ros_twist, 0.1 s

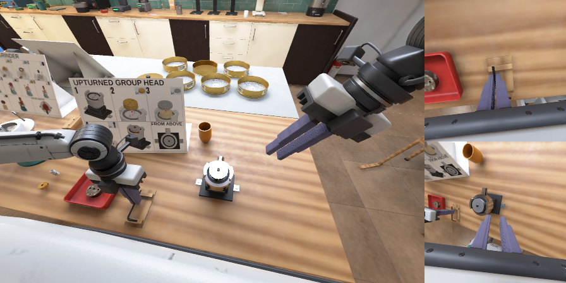R 368 -103 241, 0 41 -91, 0 -91 -41, 22. L 254 291 29, -14 -1 -99, 3 -100 0, 4. Base. Head 10 50. Camera 146 13 514, 63 11 -77, 17 -98 0

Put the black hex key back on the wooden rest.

right_twist: {linear: {x: 0.000, y: 0.000, z: 0.000}, angular: {x: 0.00, y: 0.00, z: 0.00}}
right_gripper: {position: 0.022}
left_twist: {linear: {x: -0.002, y: 0.000, z: -0.014}, angular: {x: 0.00, y: 0.00, z: 0.00}}
left_gripper: {position: 0.000}
cmd_vel: {linear: {x: 0.000, y: 0.000}, angular: {z: 0.00}}
head: {pan: 0.00, tilt: 0.00}
